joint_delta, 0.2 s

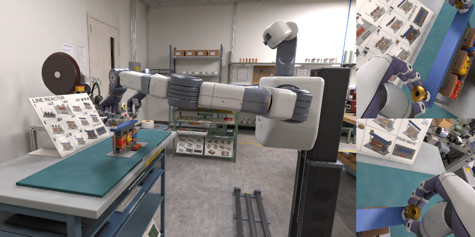R joints 88 10 -68 54 40 -94 69, 747 -119 1029, -1 0 -100, 84 -55 -1, 20, tips 16 30 124, 24 65 125, 6 66 125, -10 40 58, -21 40 53. L joints 96 19 -88 51 96 -60 -7, 750 93 1029, 0 1 -100, -79 61 0, 21, tips 16 -29 124, 24 -65 125, 7 -65 126, -10 -40 59, -21 -39 53. Torso joints 649. Base. Camera 277 977 1223, 20 -96 -18, -98 -21 2

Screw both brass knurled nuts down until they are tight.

R515444498411470448594485t503533485i497482494m499483493r500500500l500501499 L478471560410567447280485t500474490i497515495m499515494r500499498l500499499 B500500500
